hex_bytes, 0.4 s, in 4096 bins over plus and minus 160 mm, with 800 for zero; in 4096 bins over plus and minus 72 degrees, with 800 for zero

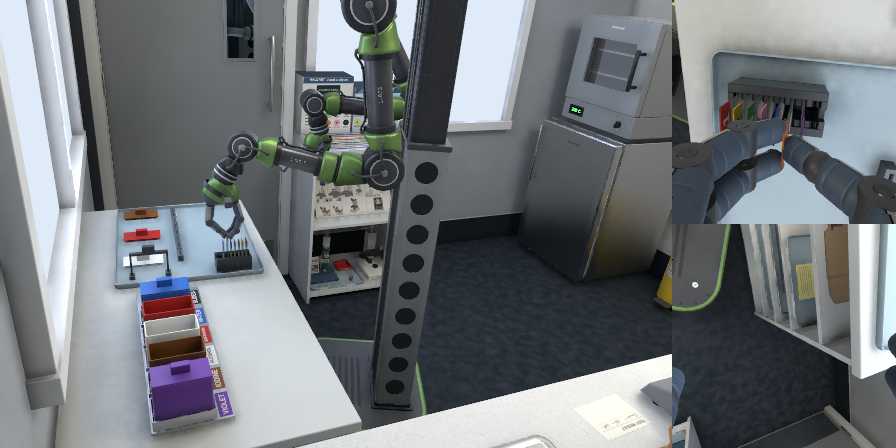R -64 617 1679, -35 92 -18, -87 -39 -29, 126, tips 0 -75 146, 12 74 147, -12 74 147. L -240 638 1266, 10 99 3, -94 11 -32, 0, tips 0 6 144, 12 -7 146, -12 -6 146. Base. Camera 746, 3 43 90, 100 -7 0

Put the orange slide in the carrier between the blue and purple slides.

80080080080080080000080080080080080080080080080080E80D83E7F87F3802FFF8008BC85580076683E80075084B800800800
